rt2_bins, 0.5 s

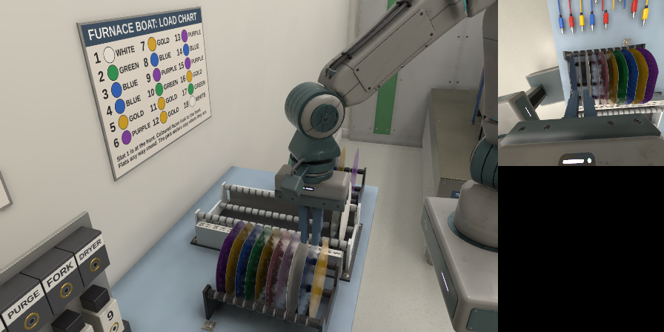R 433 234 184, 0 0 -100, 99 -17 0, 8. Base. Camera 404 749 572, 22 -87 -44, -97 -22 -5

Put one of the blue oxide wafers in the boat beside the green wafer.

0 129 127 105 128 128 128 234 128 128 128
